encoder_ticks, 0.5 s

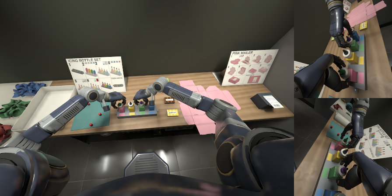R joints 30 56 -85 84 70 -57 -25, 475 6 116, 0 -2 -100, 28 96 -2, 41, tips 15 19 124, 24 75 125, 6 75 125, -10 40 63, -22 39 57. L joints 62 59 -96 96 71 -54 -23, 473 159 117, 0 1 -100, -59 81 1, 41, tips 15 -19 124, 24 -75 126, 6 -75 125, -10 -41 63, -22 -39 56. Torso joints 720. Base. Camera 106 -4 710, 57 -4 -82, -7 -100 0
2391,2688,1076,3008,2845,1398,1761,41,15,19,124,24,75,125,6,75,125,-10,40,63,-22,39,57,2755,2714,958,3138,2859,1438,1788,41,15,-19,124,24,-75,126,6,-75,125,-10,-41,63,-22,-39,56,720,0,0,2048

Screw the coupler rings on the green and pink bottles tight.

2177,2778,1172,2665,3164,1092,1018,41,15,18,124,24,76,125,6,75,125,-10,40,65,-22,39,60,2721,2506,984,3276,2219,1191,2568,41,15,-19,124,24,-75,126,6,-75,125,-10,-40,66,-22,-39,59,719,0,0,2048
